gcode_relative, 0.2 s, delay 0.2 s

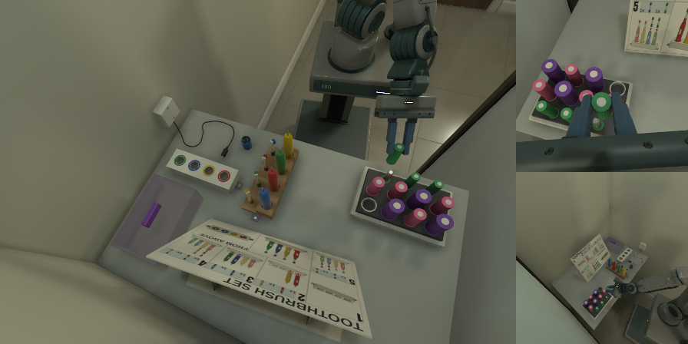R 521 124 199, 73 12 -68, 16 -99 -1, 22. Camera 889 -54 775, -39 -20 -90, -24 96 -11

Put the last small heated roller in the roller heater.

G91 G1 X-0.5 Y1.7 Z-10.3 A-0.2 B0.7 C1.6 S12.0
